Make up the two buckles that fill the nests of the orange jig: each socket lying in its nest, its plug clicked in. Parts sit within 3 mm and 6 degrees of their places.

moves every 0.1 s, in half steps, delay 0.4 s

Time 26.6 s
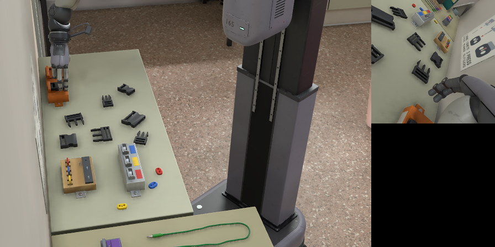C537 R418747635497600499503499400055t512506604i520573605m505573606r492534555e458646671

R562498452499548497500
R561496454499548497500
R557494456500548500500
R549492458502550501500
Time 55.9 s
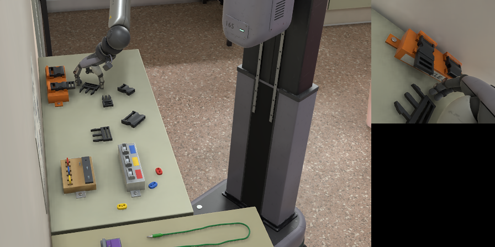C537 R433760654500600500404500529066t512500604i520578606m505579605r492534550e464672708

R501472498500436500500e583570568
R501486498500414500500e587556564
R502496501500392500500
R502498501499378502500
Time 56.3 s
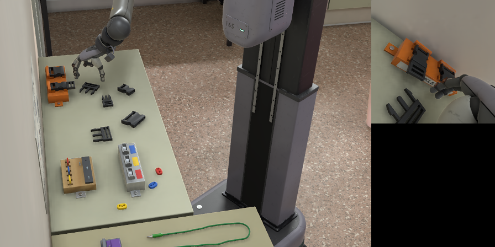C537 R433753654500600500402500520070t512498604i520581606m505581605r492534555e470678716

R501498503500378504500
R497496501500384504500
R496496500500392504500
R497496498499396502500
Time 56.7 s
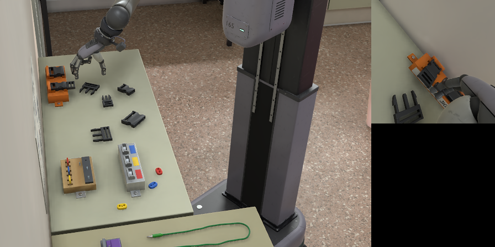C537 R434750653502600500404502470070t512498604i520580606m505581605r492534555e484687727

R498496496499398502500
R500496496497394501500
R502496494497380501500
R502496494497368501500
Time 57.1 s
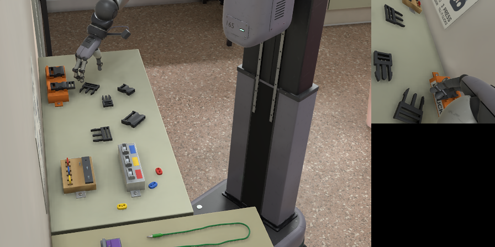C537 R433750654501600501443501418070t512498604i520580606m505581605r492534555e488684730

R500496496497358501500
R500496496497358501500
R500496496498362499500
R500496496498372499500
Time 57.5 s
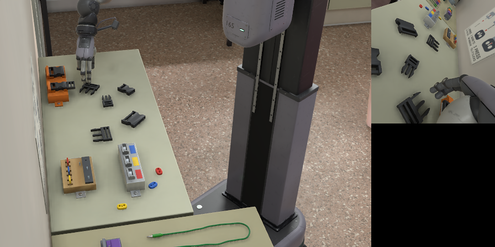C537 R433750654500600501501501400070t512498604i520580606m505581605r492534555e482682726

R502496497498392499500
R504498498498418499500
R503498499500452500500
hold
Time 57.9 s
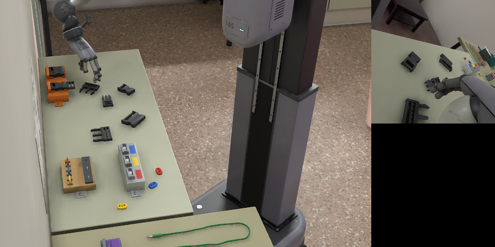C537 R433750654500600500573501431070t512498604i520580606m505581605r492534555e467675712

hold
hold
hold
R503520499t500503500i500498500m500497500
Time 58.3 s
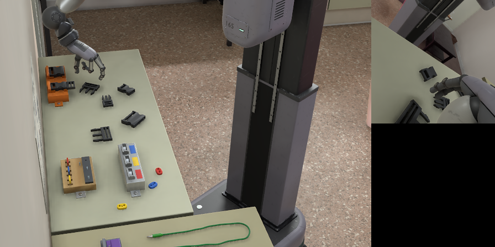C537 R433750653500600500595500469070t512498604i520580606m505581605r492534555e459671699

R506540499499502497500t500506500i500496500m500495500
R507554500i500496500m500495500
R506554499t500505500i500496500m500495500
R503540499t500505500i500496500m500495500
R503526499t500505500i500496500m500495500
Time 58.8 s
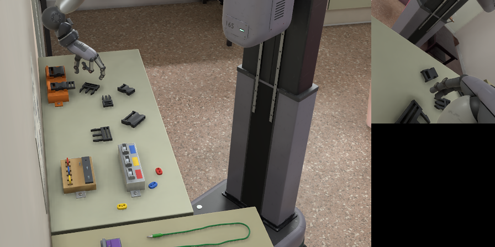C537 R433751654500600500595500470069t512499604i520580606m505580605r492534555e459671698

Rt500505500i500496500m500495500
Rt500505500i500496500m500495500
Ri500496500m500495500
Ri500495500m500495500
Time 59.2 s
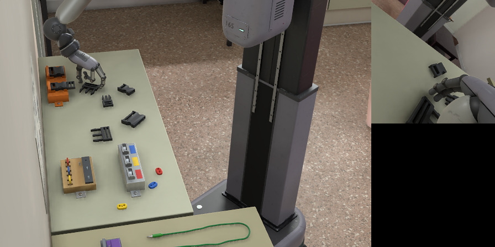C537 R434759654502600500595498470056t512505604i520575605m505573605r492534555e457673694

Rt500501500i500495500m501500500
Ri500495500
Rt500504500i500499500m500498500
Rt500511499i500497499m499495499r500500499
Rt501518498i499494499m499492498r500500497
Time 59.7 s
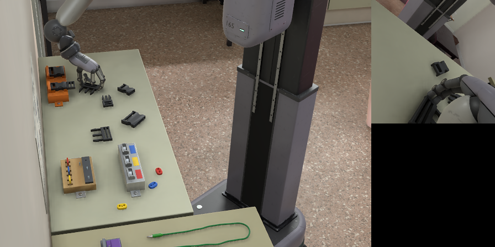C537 R434760653501600500595499470048t513507604i520568605m505568605r492534555e457674693

Rt501520498i499492499m500492498
R503494499500502500500i499492499m500491498
R503478502500504500500r500500498
R501462506500514500500t501520497i500491499r500500498
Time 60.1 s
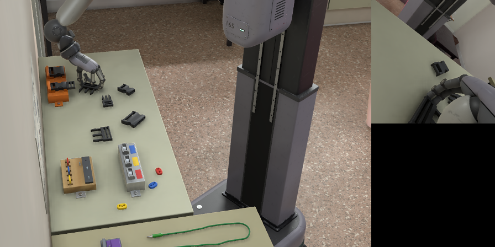C537 R434761653501600500595499469046t513508604i520566605m505566605r492534554e457674693

R498452511500526500500r500500498
R496454517500536500500
R494462520500542500500r500500498
R493472522498546499500
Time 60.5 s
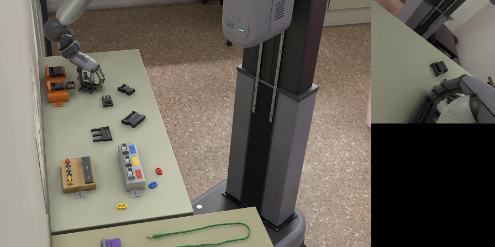C537 R434759654501600500595499468044t513509604i519566605m505566605r492534551e457673694

R493480519498548499500
R491486521501548498500t501519497r500501499
R493490519501548498500
R490492520500548500500
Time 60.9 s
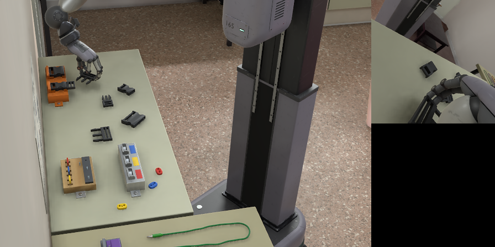C537 R433752656501600500587499450044t513509604i520566605m505566605r492534549e461672703

R490496520500548500500r499501499
R488498518500548500500
R487502520500546500500
R485504519500546500500
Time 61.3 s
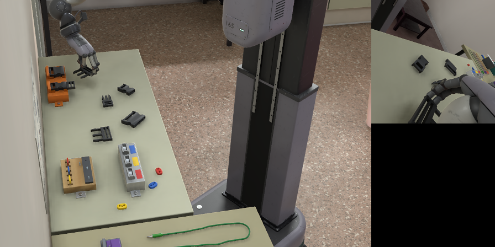C537 R431750660501600499569499428044t513509604i520566605m505566605r492535548e466674711

R484508518500546500500
R481512514500542500500
R479516510500534500500
R482516505499522502500
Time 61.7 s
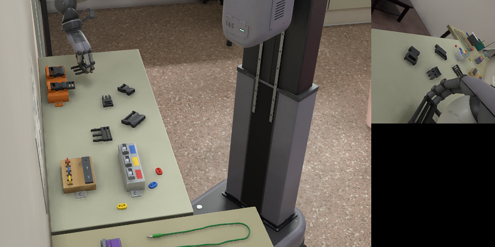C537 R429750663501600499547499412044t513509604i520566605m505566605r491536547e472678718

R489510502
R496504500
R498500499502502501500
R501498498
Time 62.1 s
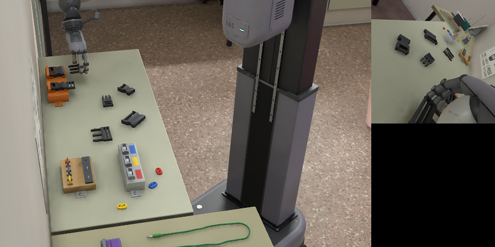C537 R425752666501600499526498404044t513509604i520566605m505566605r491536547e476680721

hold
hold
R497500498
R492500495502498501500
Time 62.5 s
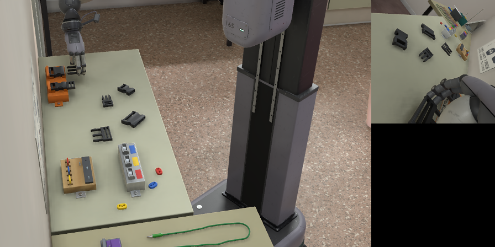C537 R424753666500600498523498403044t513509604i520566605m505566605r491536547e475680721

R487500494
R484500495
R484500495
R484500495
hold
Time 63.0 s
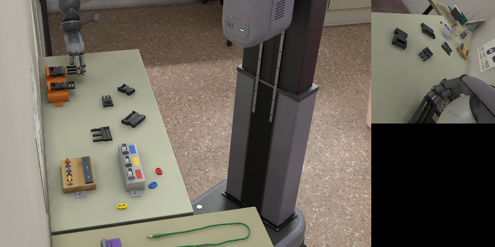C537 R424753666500600499523499403044t513509604i520566605m505566605r491536547e475680720

hold
hold
hold
hold
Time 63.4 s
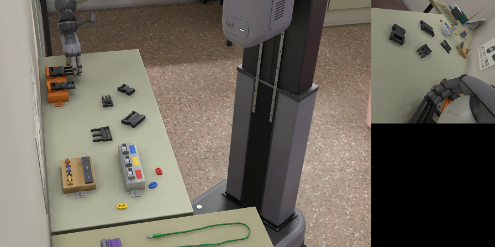C537 R421754665500600500523500403044t513509604i520566605m505566605r491536547e472678718

R492498497
R484498495t502527495i498487498m500487497
R477498492t503532492i498484497m500484496
R474498493t503533492i498483497m499483496
R474498493
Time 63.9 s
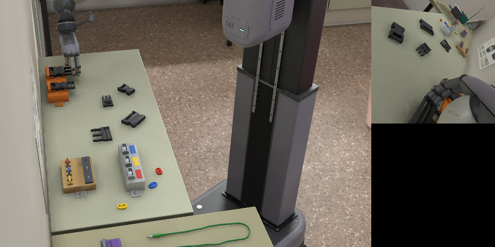C537 R420754665500600500523500403044t513509604i520566605m505566605r491536547e471678717

R477498492t502533491
R483498494
hold
R489500495
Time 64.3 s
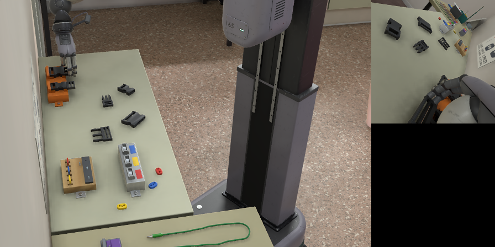C537 R417754664500600500523500403043t513509604i519566605m506566605r491536547e468676713

hold
hold
hold
R498500496
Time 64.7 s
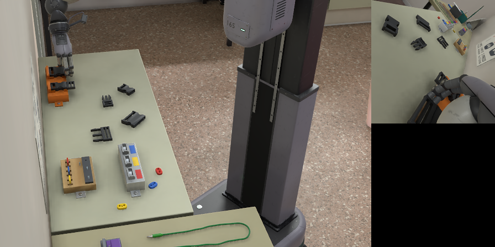C537 R415753664500600500524500403043t514510604i520566605m506566606r491536547e465674710

R504500498
R508500498
R510500499
hold
hold
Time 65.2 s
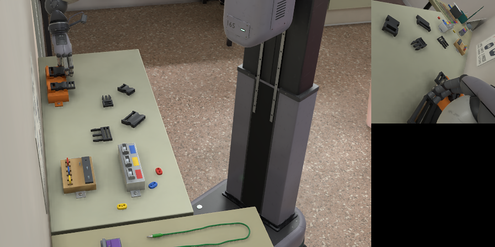C537 R415753664500600500524499403043t514510604i520566605m506566606r491536547e465674709

hold
hold
R501498498t501517498i500491499m500491498
R498498499t501500500i500500501m500499500
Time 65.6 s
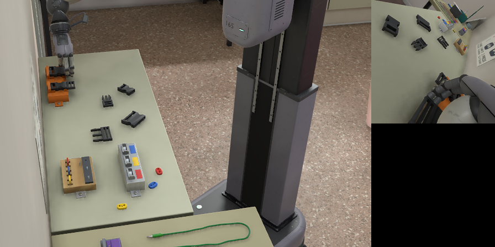C537 R415754664500600499524500403043t513510604i519566605m505566606r491536547e467675712

Rt500499500i500502500m500501500
Rt500498500i500503500m500503500
Rt500497500i500504500m500504500
Rt500494500i500507500m500507500r500499502
Rt500490500i500512500m500512500r500499504
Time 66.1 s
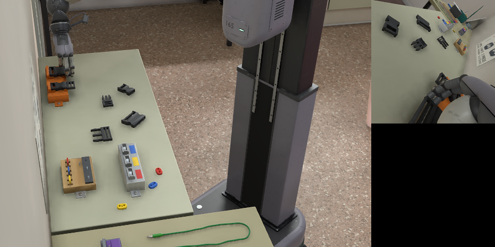C537 R415754664500600499524499403045t513508604i519566606m505566606r491536547e467675712

R501496498t500493500i500509500r500499504
R503484499t500497500i500505499r500499505
R506466499r501499504
R510444499r501500503
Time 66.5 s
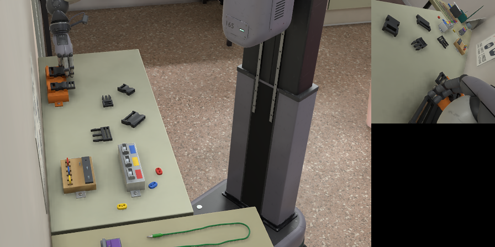C537 R415754664500600500523500403054t513504604i519572606m505571606r491536547e467675712

R518428502r500500502
R526420505
R533422507e544526545
R533436507e539524535
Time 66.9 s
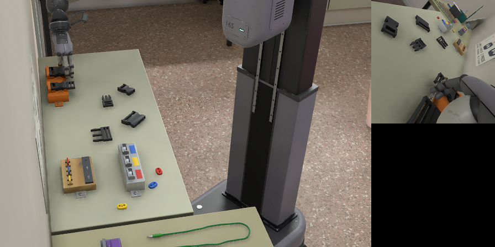C537 R415752664500600500523500403070t513498605i519580605m505581606r491534553e468675713

R531452508e530514527
R521470504e521512516
hold
hold
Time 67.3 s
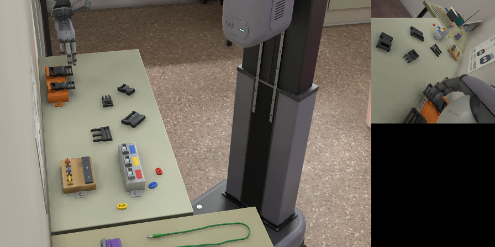C537 R419740664499600499523499403070t513498605i519581605m505581606r491534555e474680720

hold
hold
hold
hold
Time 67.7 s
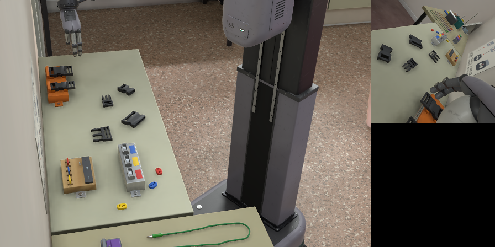C537 R423734666499600500523500403070t513498605i519581605m505581606r491534555e478682724

hold
hold
hold
hold
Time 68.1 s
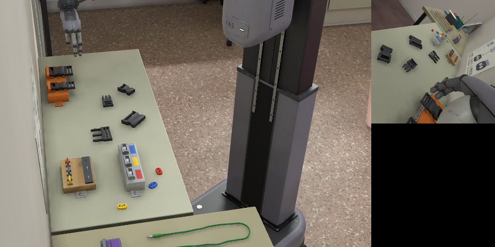C537 R423734666500600500523500403070t513498605i519581605m505581606r491534555e478682724

hold
hold
hold
hold
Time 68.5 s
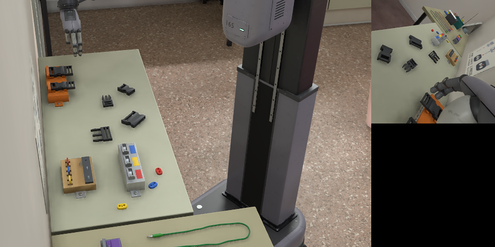C537 R423734666500600500523500403070t513498605i519581605m505581606r491534555e478682724

done
